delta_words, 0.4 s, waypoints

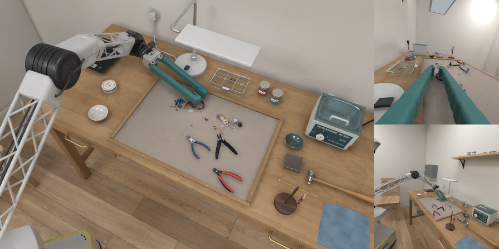R 57 993 855, 76 19 -62, -63 0 -78, 18. Camera 1781, 0 82 57, 100 0 0

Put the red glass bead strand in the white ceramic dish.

R right 1 down 16 near 1 tipnear 1 tipright 1
